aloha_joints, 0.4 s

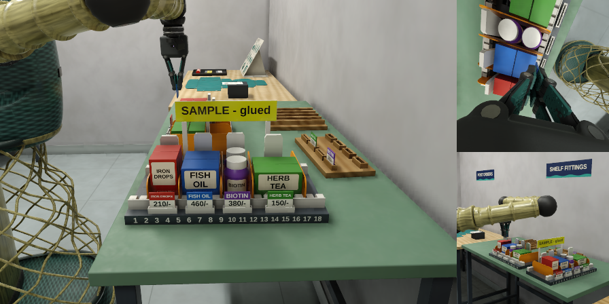R joints 106 53 83 129 -80 -88 -1, 560 -157 187, 2 0 -100, -97 22 -2, 2. Torso joints 608. Base. Camera 399 -1364 384, 25 91 -33, 96 -26 -1
[1.851, 0.917, 1.443, 2.251, -1.395, -1.537, -0.026, 0.02, 0.608, 0.000, 0.000, 0.000]

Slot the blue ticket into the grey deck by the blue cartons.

[1.770, 0.902, 1.383, 2.327, -1.501, -1.465, 0.070, 0.00, 0.609, 0.000, 0.000, 0.000]
